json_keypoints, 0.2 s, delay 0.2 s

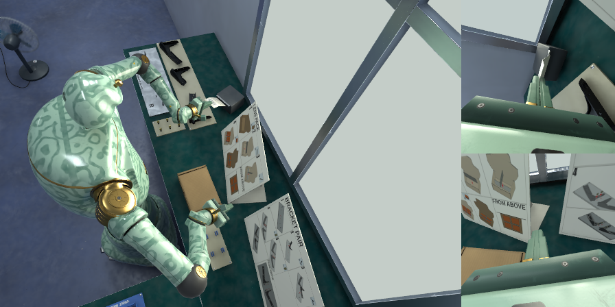R 440 -253 931, 79 21 -57, 26 -97 -1, 0. L 551 309 936, 87 36 -33, -30 -13 -94, 0. Base. Camera 174 -616 2177, 26 43 -87, 92 -37 9
{"right": {"points": [344.2, -278.3, 998.7, 437.0, -242.9, 930.7, 442.1, -262.2, 930.5]}, "left": {"points": [446.7, 265.2, 975.3, 548.1, 307.7, 926.3, 554.2, 310.2, 945.1]}, "base": [0.0, 0.0, 0.000]}

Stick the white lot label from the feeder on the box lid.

{"right": {"points": [344.6, -278.3, 998.4, 437.3, -242.7, 930.3, 442.5, -262.5, 930.1]}, "left": {"points": [445.7, 264.0, 976.3, 547.1, 306.9, 927.6, 553.2, 309.5, 946.6]}, "base": [-0.1, 0.0, 0.000]}
